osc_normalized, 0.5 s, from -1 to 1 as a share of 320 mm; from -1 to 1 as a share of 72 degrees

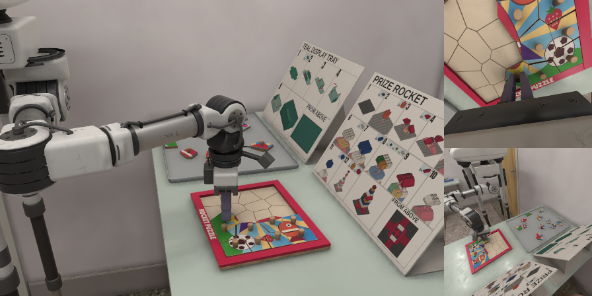R 619 -236 31, -1 0 -100, -20 -98 0, 11. Base. Camera 472 -994 526, 17 90 -41, 98 -19 -2

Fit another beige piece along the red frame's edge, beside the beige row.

[0.000, 0.000, 0.000, 0.000, 0.000, 0.000, 0.57, 0.000, 0.000, 0.000]
